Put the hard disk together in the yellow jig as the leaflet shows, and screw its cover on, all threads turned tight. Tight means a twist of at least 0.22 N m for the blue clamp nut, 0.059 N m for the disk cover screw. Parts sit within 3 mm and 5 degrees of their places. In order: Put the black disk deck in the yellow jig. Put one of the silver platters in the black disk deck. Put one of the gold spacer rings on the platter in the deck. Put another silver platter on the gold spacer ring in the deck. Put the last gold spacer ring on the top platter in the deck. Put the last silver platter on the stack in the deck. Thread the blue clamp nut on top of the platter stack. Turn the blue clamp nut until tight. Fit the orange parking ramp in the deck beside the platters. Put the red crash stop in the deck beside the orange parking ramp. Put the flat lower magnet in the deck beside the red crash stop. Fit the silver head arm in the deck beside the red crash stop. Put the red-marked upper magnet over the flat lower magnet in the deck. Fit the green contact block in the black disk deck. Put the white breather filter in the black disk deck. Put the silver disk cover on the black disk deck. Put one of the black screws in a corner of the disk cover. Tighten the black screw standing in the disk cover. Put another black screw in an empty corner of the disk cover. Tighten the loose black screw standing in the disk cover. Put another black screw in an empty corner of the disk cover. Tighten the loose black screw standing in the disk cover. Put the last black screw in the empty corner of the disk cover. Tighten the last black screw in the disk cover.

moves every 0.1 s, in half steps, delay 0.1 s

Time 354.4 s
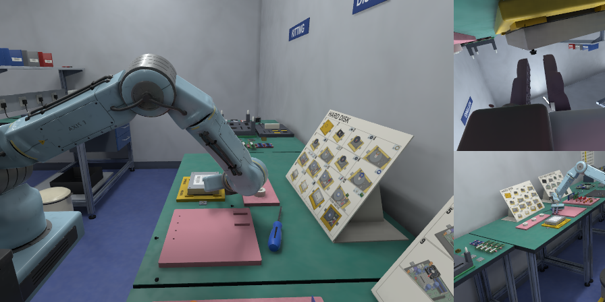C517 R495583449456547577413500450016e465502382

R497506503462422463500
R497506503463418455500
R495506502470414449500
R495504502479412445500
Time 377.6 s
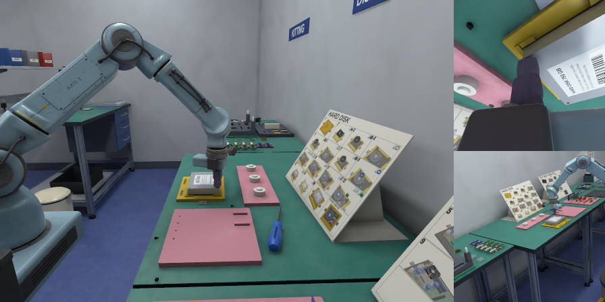C517 R495584448501600499410501544000e433481437

R495520498497612501500e486528546
R495520498497600501500
R496522500499580502500
R496522500499556502500
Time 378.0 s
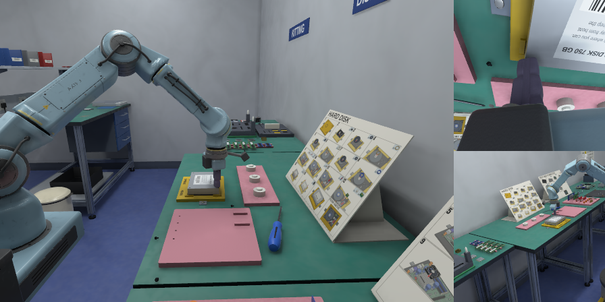C517 R494584448501600499460501591000e429484446

R496522500499534502500
R496522500497516501500
hold
R496522498499502502500
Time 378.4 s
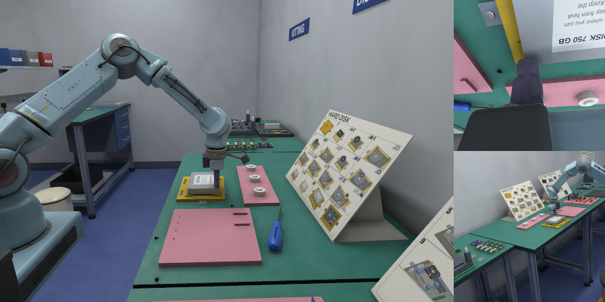C517 R494584448501600499487501599000e427486449

hold
hold
R496510500498500504500
R496502498
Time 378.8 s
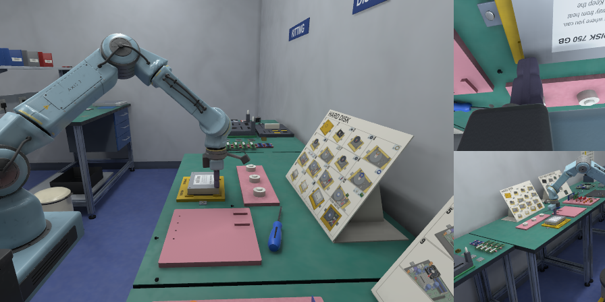C517 R494584448501600500488500599000e427486449

R496500498
R498500499500500500516
R502500496
R503500493501496498500
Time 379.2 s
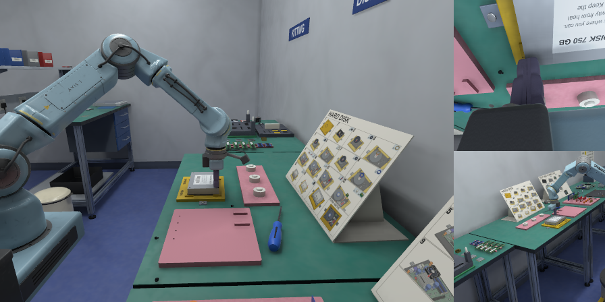C517 R494584448500600499488501599002e427486449

R505500494501472498500
R506500496501442498500
R506498501501414498500
R505498502500396500500e521480457
